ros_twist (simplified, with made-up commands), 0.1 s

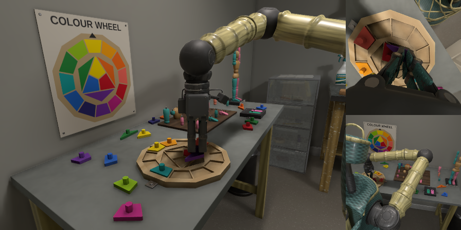R 457 233 63, 1 0 -100, -77 63 0, 8. Base. Camera 62 570 297, 80 -53 -27, -56 -83 -4

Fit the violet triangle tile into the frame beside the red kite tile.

twist: {linear: {x: 0.004, y: 0.001, z: -0.001}, angular: {x: 0.00, y: 0.00, z: 0.00}}
gripper: {position: 0.000}
cmd_vel: {linear: {x: 0.000, y: 0.000}, angular: {z: 0.00}}
